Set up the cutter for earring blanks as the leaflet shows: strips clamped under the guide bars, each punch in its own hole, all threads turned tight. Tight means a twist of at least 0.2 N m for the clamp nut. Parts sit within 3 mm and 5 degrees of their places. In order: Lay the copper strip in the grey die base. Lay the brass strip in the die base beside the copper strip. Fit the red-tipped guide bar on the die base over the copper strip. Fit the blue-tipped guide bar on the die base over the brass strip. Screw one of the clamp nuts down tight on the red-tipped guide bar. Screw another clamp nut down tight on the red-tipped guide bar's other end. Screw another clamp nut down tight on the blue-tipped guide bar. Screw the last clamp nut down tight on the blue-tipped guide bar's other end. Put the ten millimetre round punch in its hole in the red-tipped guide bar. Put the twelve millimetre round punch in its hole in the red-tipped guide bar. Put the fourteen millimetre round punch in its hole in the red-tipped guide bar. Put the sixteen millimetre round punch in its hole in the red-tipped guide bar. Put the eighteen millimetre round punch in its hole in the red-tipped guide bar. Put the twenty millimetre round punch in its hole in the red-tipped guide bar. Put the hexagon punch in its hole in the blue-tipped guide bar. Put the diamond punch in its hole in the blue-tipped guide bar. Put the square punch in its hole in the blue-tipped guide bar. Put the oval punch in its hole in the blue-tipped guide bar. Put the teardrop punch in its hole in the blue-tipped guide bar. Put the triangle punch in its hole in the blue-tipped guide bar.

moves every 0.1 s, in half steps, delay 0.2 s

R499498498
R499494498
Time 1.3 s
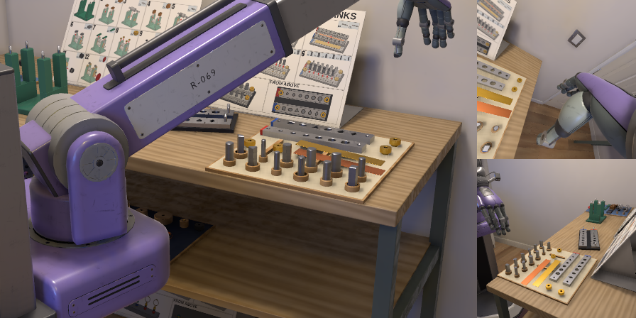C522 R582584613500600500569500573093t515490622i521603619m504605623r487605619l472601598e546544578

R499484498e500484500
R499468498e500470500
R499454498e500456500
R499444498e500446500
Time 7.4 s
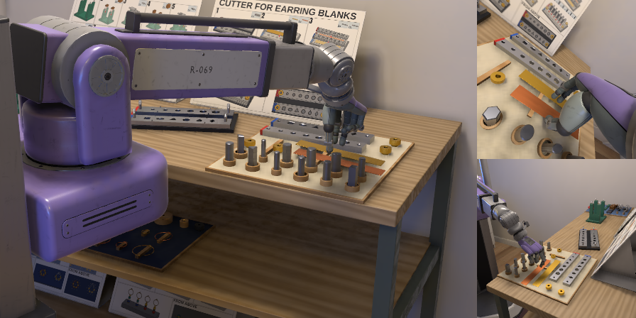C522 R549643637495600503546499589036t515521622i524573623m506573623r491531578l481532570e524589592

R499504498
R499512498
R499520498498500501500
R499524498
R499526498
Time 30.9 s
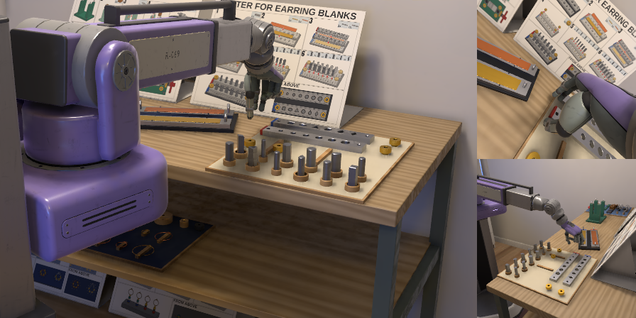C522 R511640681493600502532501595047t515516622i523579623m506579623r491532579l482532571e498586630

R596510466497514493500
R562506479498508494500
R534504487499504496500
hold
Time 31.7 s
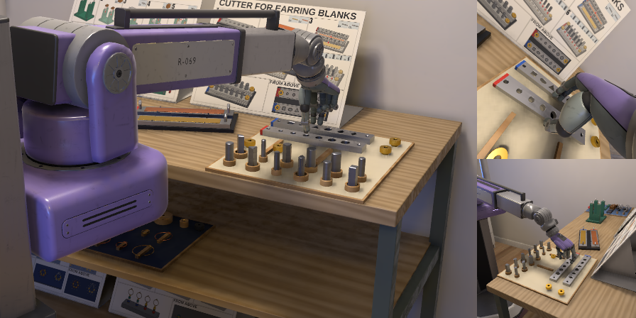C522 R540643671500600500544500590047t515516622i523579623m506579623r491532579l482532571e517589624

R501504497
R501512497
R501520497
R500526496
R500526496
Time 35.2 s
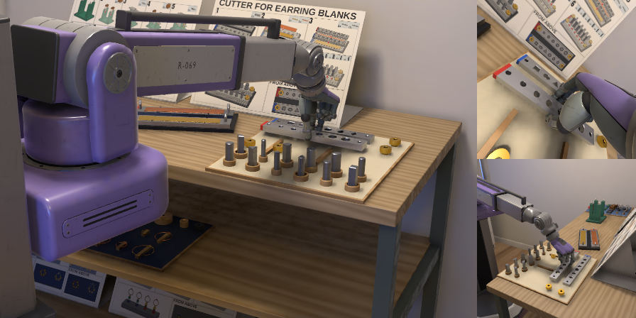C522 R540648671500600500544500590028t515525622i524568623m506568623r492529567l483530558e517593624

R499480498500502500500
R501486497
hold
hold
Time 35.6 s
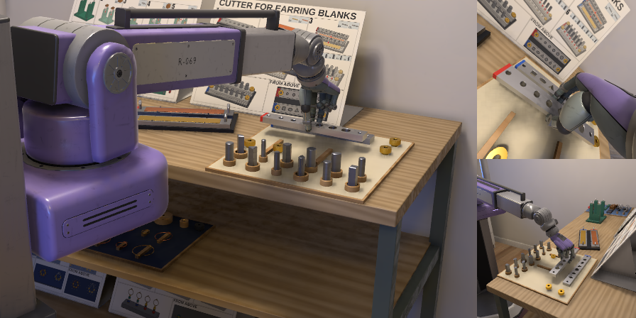C522 R540643671500600500545500589028t515525622i524568623m506568623r492529565l483531557e517589624

hold
R496484500
R491476504500498500500
R475464512500496500500
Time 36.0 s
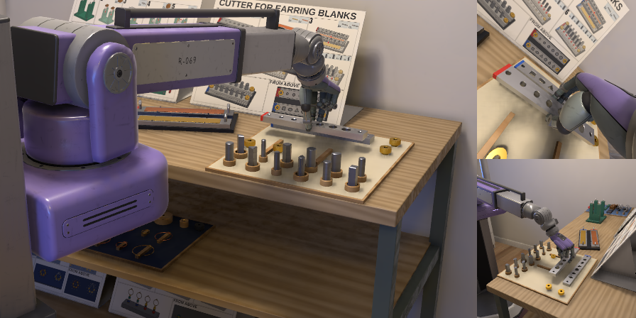C522 R540643671500600500545500589028t515525622i524568623m506568623r492529565l483531557e517589624

R458460520500494500500
R435468533500490500500
R422482542500488500500
R411490548500488500500
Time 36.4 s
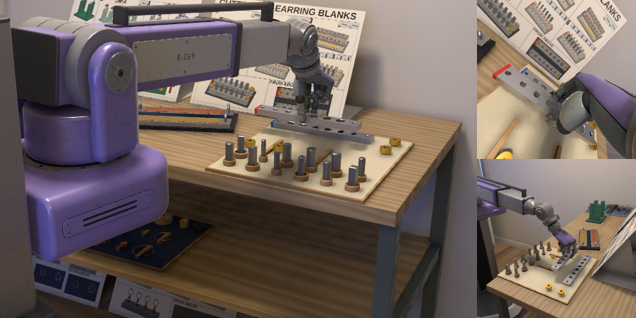C522 R536638674500600500543500590028t515525622i524568623m506568623r492529565l483531557e513584626

R407492548500488500500
R405492549502486499500
R407492548503486501500
R406494551501486502500
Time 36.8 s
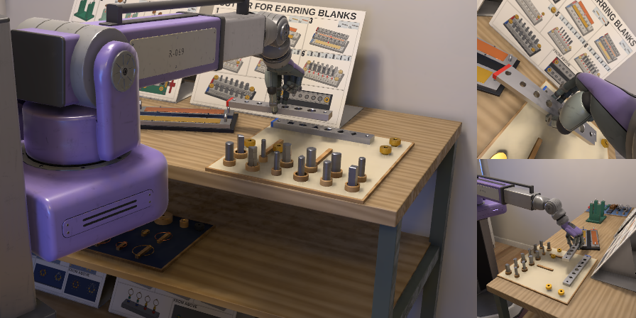C522 R518637683501600499535501594028t515525622i524568623m506568623r492529565l483531557e501583634

R406492551501486502500
R406492551500486500500
R405492549500486500500
R407492548500486500500
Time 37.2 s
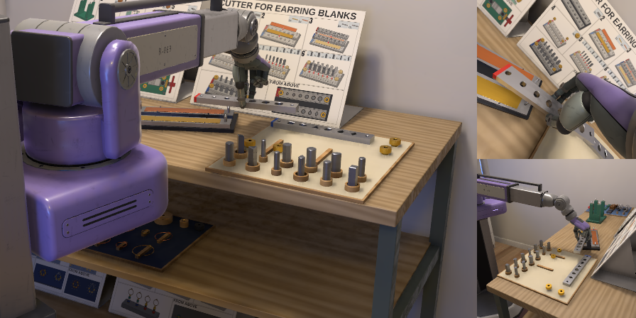C522 R499637694501600499526501597028t515525622i524568623m506568623r492529565l483531557e487583643

R408492550501486502500
R410492549501486502500
R414494545501488502500
R426500536502490499500
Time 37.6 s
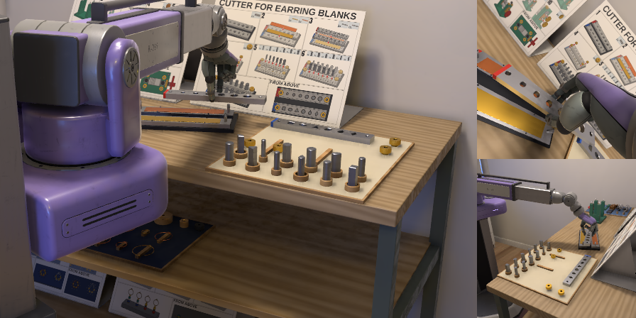C522 R480637705501600499516501599028t515525622i524568623m506568623r492529565l483531557e473583653

R444506528502492499500
R467510515
R484510508501498502500
hold
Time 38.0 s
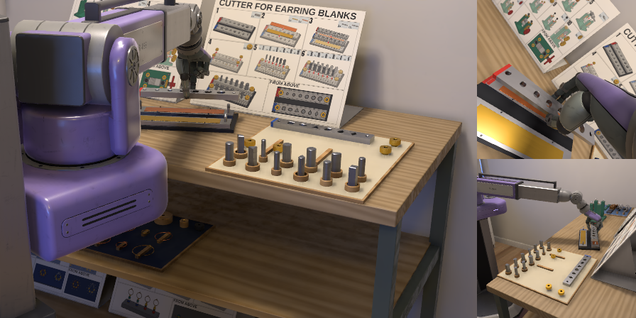C522 R465638713502600499509501600028t515525622i524568623m506568623r492529565l483531557e462585660

R497496499
hold
hold
hold
R501494497
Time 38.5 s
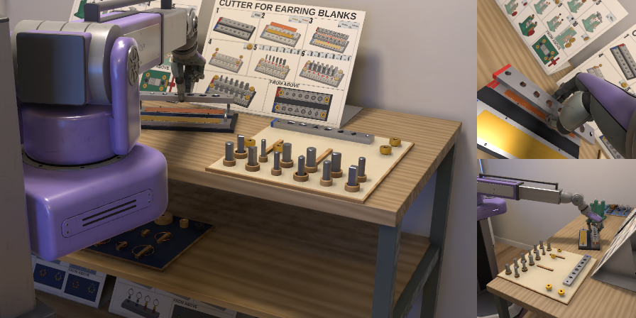C522 R463640715501600499508501600028t515525622i524568623m506568623r492529565l483531557e461587662

R501494497498498501500
R501496497
R501498497
R501500497
R501500497
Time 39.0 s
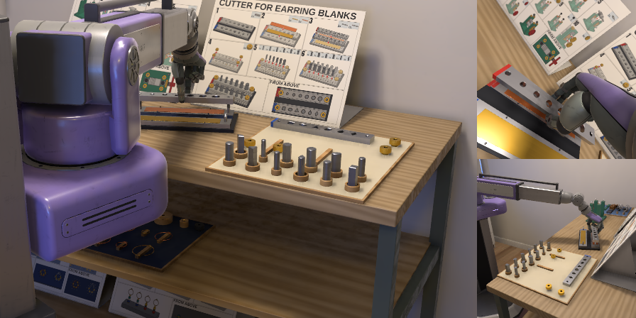C522 R463641715501600498507502600028t515525622i524568623m506568623r492529565l483531557e461587662

R501500497
R501498497
R499496498
hold
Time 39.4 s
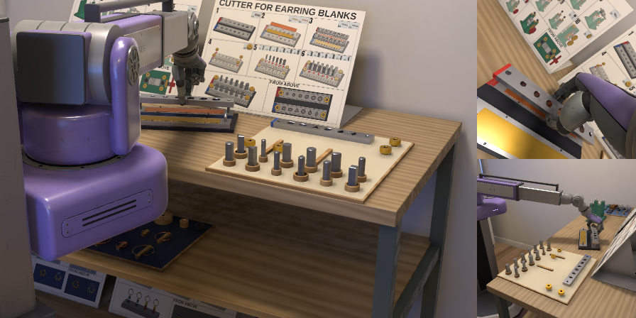C522 R463643715501600498507502600028t515525622i524568623m506568623r492529565l483531557e461588662

hold
R500492496
hold
hold
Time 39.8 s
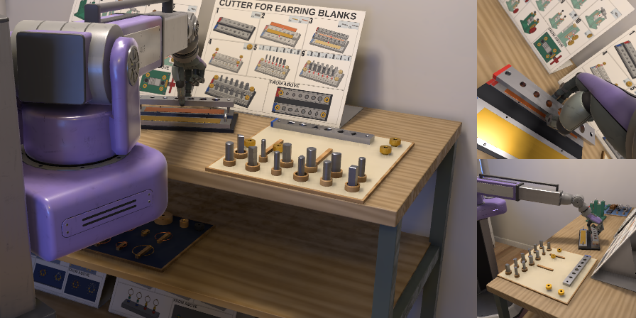C522 R463643715501600498507502600028t515525622i524568623m506568623r492529565l483531557e461589662

R499496498
R499500498
R501504497
R501506497
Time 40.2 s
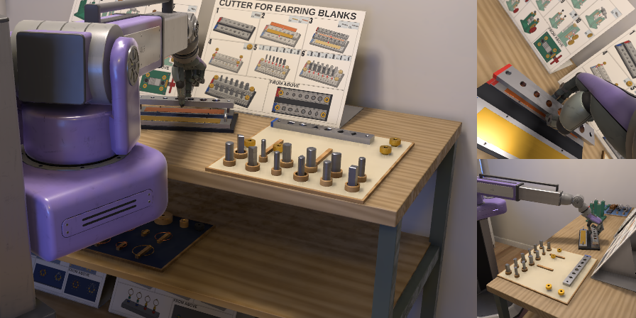C522 R463644715501600498507502600028t515525622i524568623m506568623r492529565l483531557e461589662

R501506497
R499504498
R501500497
R500498496
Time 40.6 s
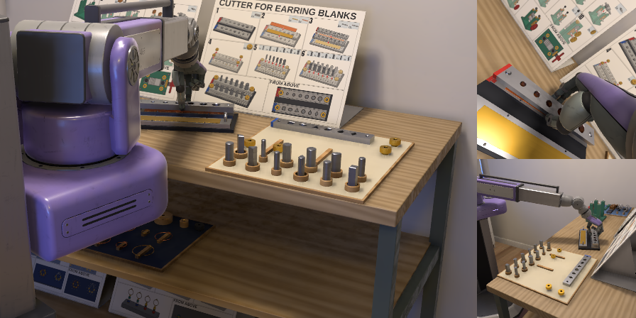C522 R463646715501600498507502600028t515525622i524568623m506568623r492529565l483531557e461591662

hold
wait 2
R499498498t502516495i499491498m500492497
Rt500499500i500499500m500499500r500500499
Ri500501500m500501500r500500499
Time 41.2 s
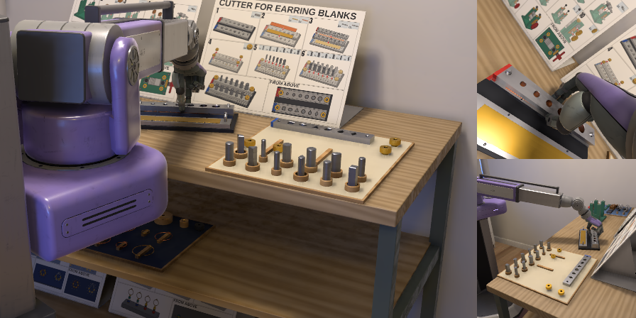C522 R463647715501600499507501600028t515525622i524568623m506568623r492529565l483531557e461592662

Ri500501500r499500500
Rt500500499i500501500m500501500r499500500
Ri500501500m500501500r500500499
Rt500496500i500505500m500505500r501500500l500500501
Rt500493500i500507500m500507500r500501506l500500502
R501498497t500496500i500505500l499500509
Rr499502509l500500510
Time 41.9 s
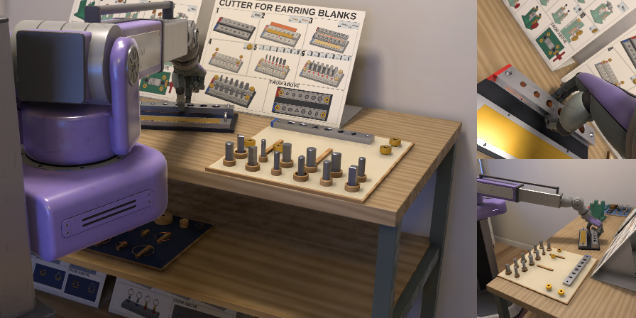C522 R463647715501600498507502600035t515522622i524572623m507572623r492529565l483531557e461593663

Rt500501500r499502507l500501509
Rr500501503l500500505
Rm500499499r500501502l500501502
Rl500501502
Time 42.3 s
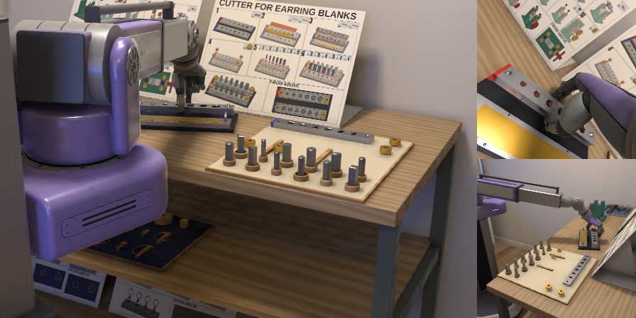C522 R463647715501600498507502600044t515518622i524577623m507577623r491530575l483531566e461593663

Rr500500501l500501502
Rl500501502
hold
Rt500498500i500502500m500502500
R501492497m500503500l500500501
R501488497
R499480498
R501472497
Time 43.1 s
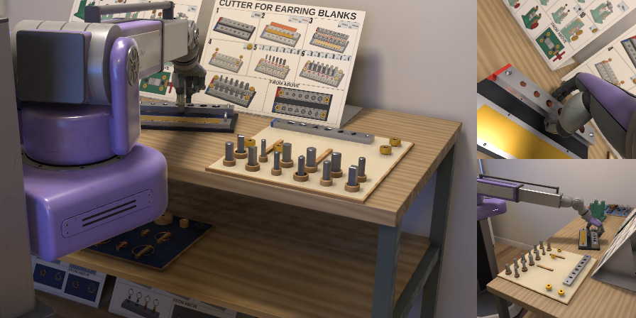C522 R463647715501600498507502600046t515517622i524578623m507578622r491531578l482532570e461592663

R507466495
R520468490500502500500
R551478481500506500500
R583490471500512500500
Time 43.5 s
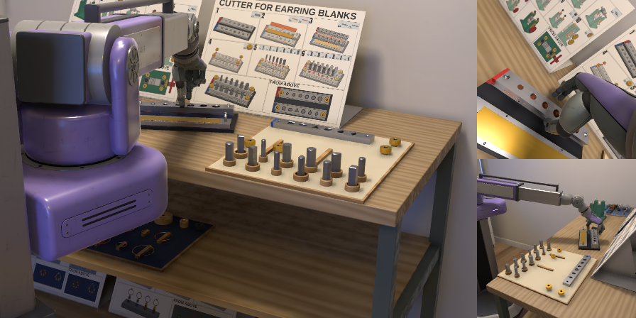C522 R464643714501600499507501600047t515516622i524578623m507579622r491531578l482532570e462588662

R617496458503516501500
R639498450503518501500
R648498446500518500500
R651498447499520498500
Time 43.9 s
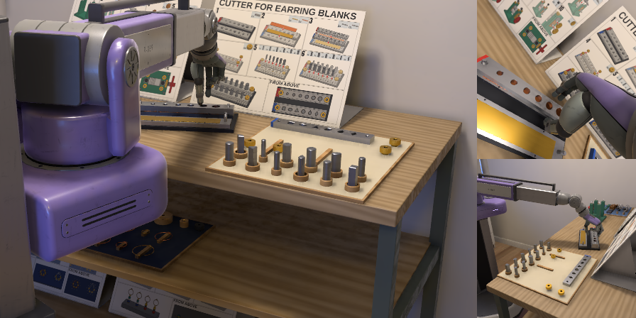C522 R479640709500600499514501599047t515516622i524578623m507579622r491531578l482532570e473586657

R655498446500520500500
R652496445502520499500
R652496445501520497500
R647498447499520498500
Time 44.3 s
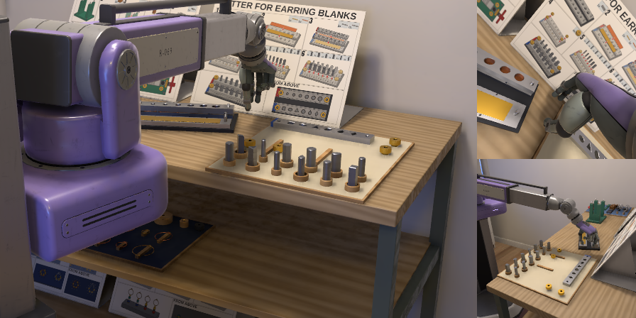C522 R509640699500600499527501596047t515516622i524578623m507579622r491531578l482532570e496587648

R630500453499518498500
R605504462500514500500
R565510475501510497500
R536516487
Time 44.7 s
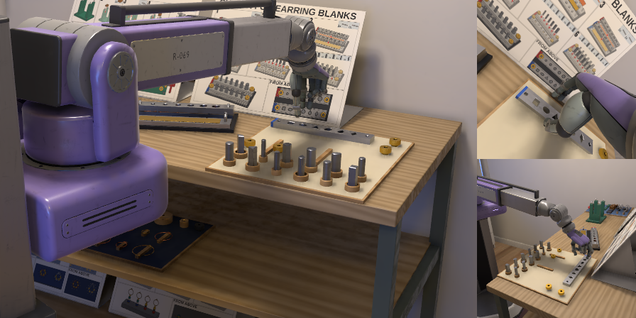C522 R539640689499600500540500592047t515516622i524578623m507579622r491531578l482532570e518587640

R512512493
R503504497500500500500
hold
hold
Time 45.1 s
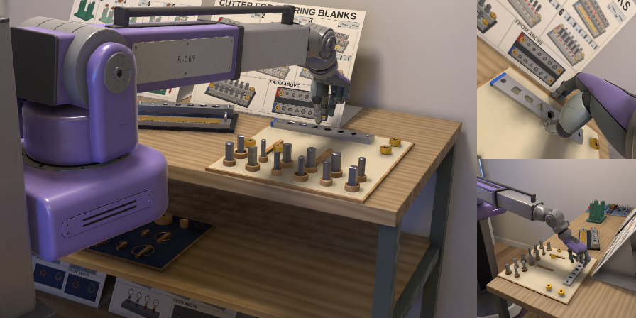C522 R548643685500600500544500590047t515516622i524578623m507579622r491531578l482532570e525590638

R500504496
R500510496
R500520496
R501524497
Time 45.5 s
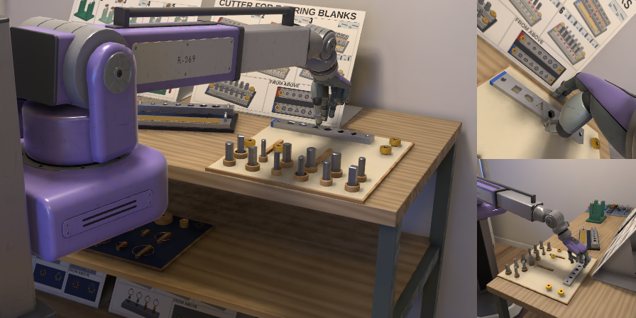C522 R548644685500600500544500590047t515516622i524578623m507579622r491531578l482532570e525590638

R501526497
R499522496
R499514496
R499508498
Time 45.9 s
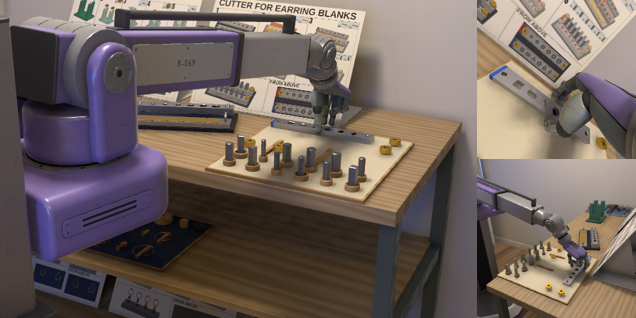C522 R548649685500600500544500590047t515516622i524578623m507579622r491531578l482532570e526594638

hold
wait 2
Rt500504500i500496500m500497500
Rt500505500i500495500m500496500
Ri500495500m500496500
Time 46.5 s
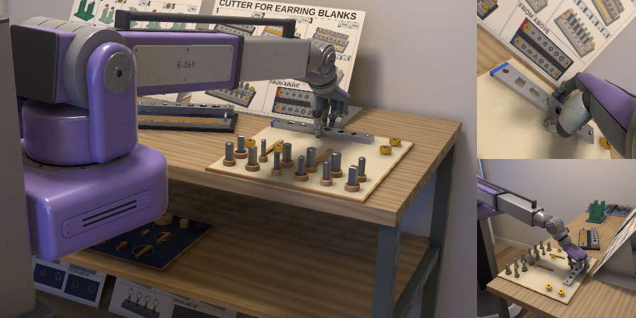C522 R548651685500600500544500590047t515516622i524578623m507579622r491531578l482532570e525596638

Rt500504500i500494500m500496500
Rt500504500i500494500m500496501
Rt500504500i500493500m500496501
Rt500505500i500498500m500495500
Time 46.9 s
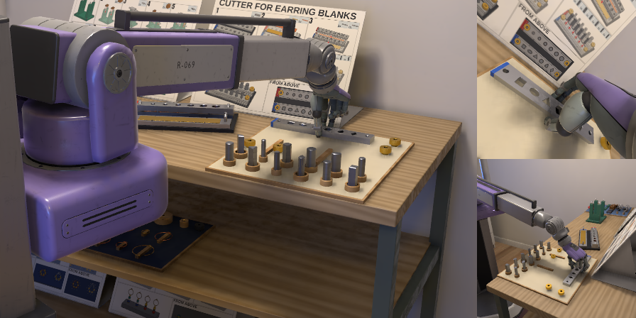C522 R548651685500600500544500590039t515519622i524572623m507574622r491531578l482532570e525596638

Rt500506500m500494500
Rt500506500m500494500
Rt500507499m500499499
Rt500503499i499496499m500497499
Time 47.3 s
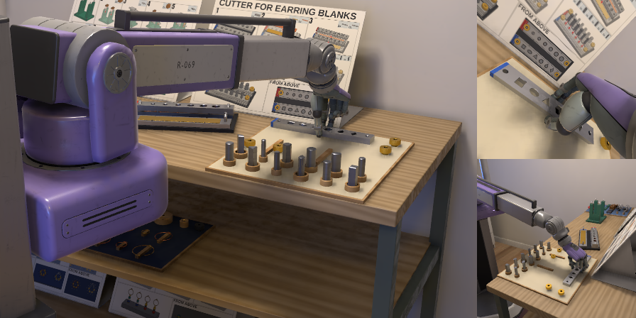C522 R548651685500600500544500590033t515521623i524570623m507570623r491531578l482532570e526596638

Rt501514496i499490498m499491497r500499498l501500499
Rt503524492i498485497m499485495r500499496l501499496
Rt504532488i498482496m499482493l502499496
Rr500499496l502499496
Rr500499496l502499496
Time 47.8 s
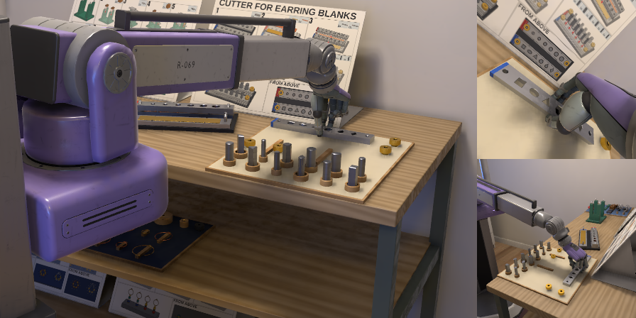C522 R548651685500600500544500590028t515524622i524568623m506568623r492531576l482532568e526596638

Rr500499496l501499496
R499496496t503530488r500499496l501499496
R499492496r500499496l500500497
R499488496i497482495r500499496l500500498
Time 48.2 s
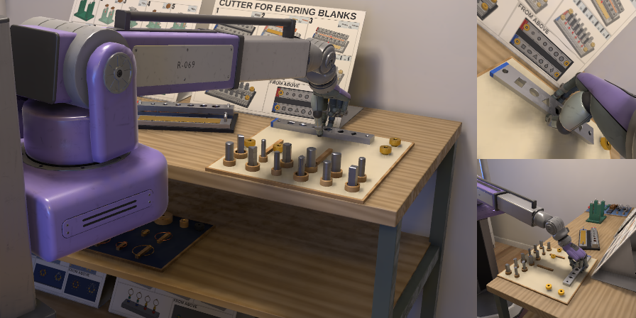C522 R548651685500600500544500590028t515525622i524568623m507568623r492529572l484530562e526596638

R499480496r500499496l500500498
R501472497r500499496l500501498
R501468497
R501466497
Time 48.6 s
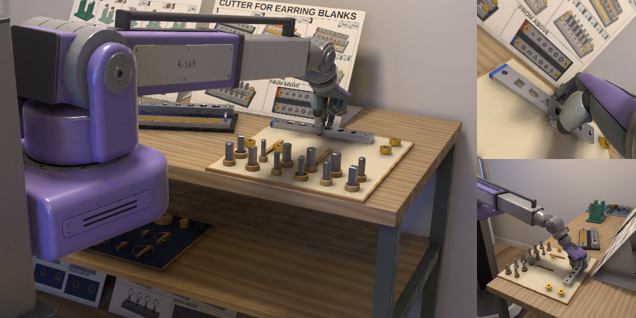C522 R548650685500600500544500590028t514524622i524567623m507568623r492528568l484530559e525596637

R499464498i498483496r500500497l500500499
R499466498
R499474498
hold
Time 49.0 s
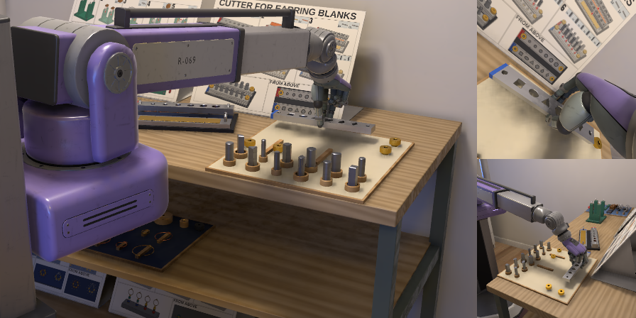C522 R548644685500600500544500590028t514524622i524568623m507568623r492528565l483531557e525591637

R501492497
hold
hold
R497484497
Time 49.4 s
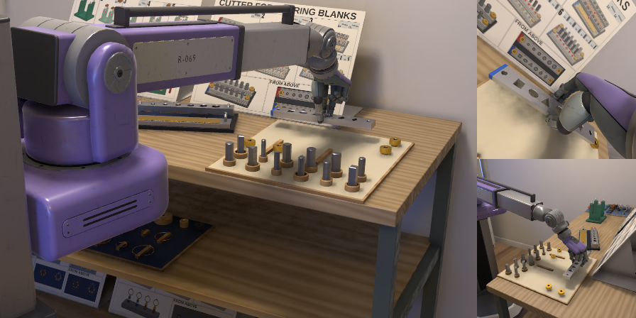C522 R548643685500600500544500590028t514524622i524567623m507568623r492528565l483531556e525589637

R489476500
R473464502500498500500
R455460504500494500500
R432468507500490500500
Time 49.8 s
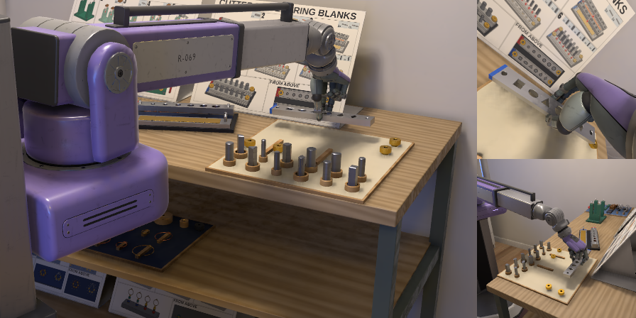C522 R547641685500600500544500590028t514524622i524567623m507568623r492528565l483531556e524588637

R412480510501488502500
R400490512501488502500
R397492511501488502500
R397494511501488502500
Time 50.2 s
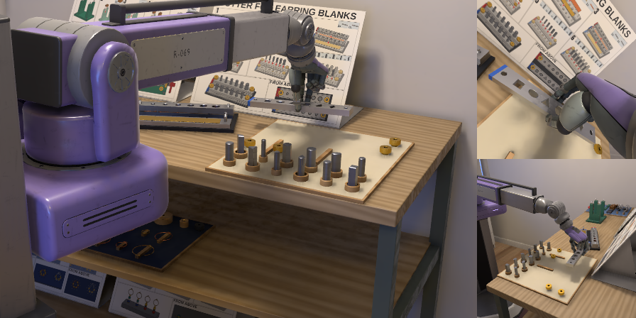C522 R532636687500600500538500593028t514524622i524567623m507568623r492528565l483531556e515584638

R395492512501488502500
R396492514501488502500
R396492514501486502500
R398492513501486502500
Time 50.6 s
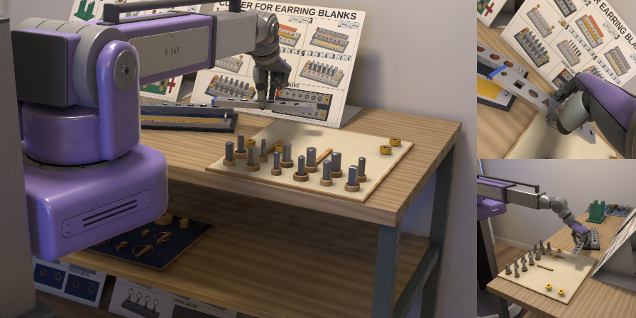C522 R511636690500600500530500595028t514524622i524567623m507568623r492528565l483531556e498583639

R395492512501486502500
R395492512499488503500
R395492512499488503500
R400492512501488502500
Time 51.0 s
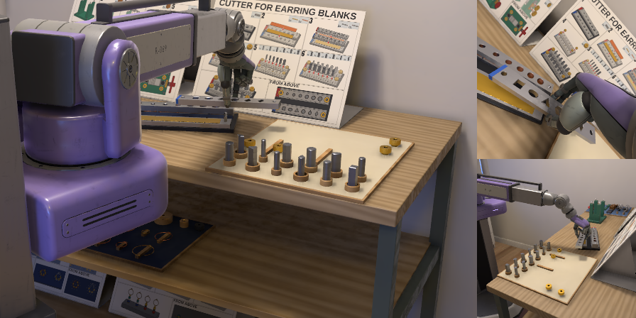C522 R490636694499600500521500598028t514524622i524567623m507568623r492528565l483531556e483583641

R405494510501488502500
R422500508500490500500t505531487r500501498
R440506506500492500500
R463510503
